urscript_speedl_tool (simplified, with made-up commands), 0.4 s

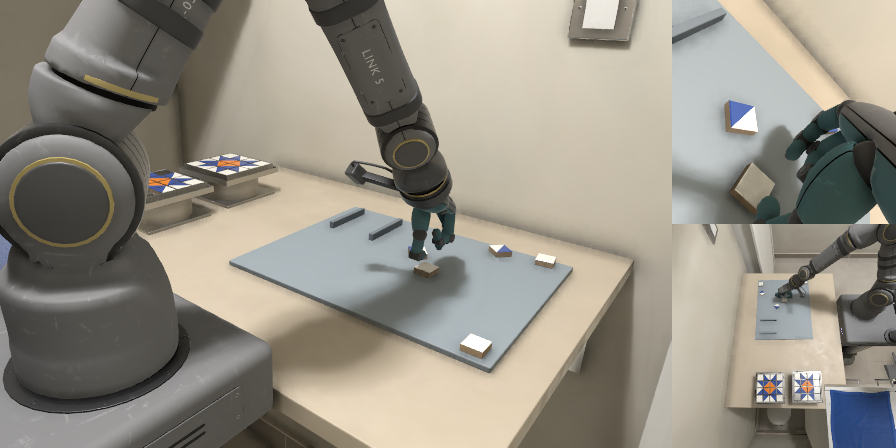R 143 310 684, 0 100 0, 67 0 75, 21, tips 13 16 91, 14 63 92, 5 37 62. Base. Camera 346, 1 36 93, 100 -3 0

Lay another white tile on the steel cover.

speedl(in_tool([0.002, -0.004, 0.001, 0.00, 0.00, 0.00]), a=5)
rq_move(187)
set_thumb([0.000, 0.000, 0.000])
set_index([0.000, 0.000, 0.000])
set_middle([0.000, 0.000, 0.000])
set_base([0.000, 0.000, 0.000])
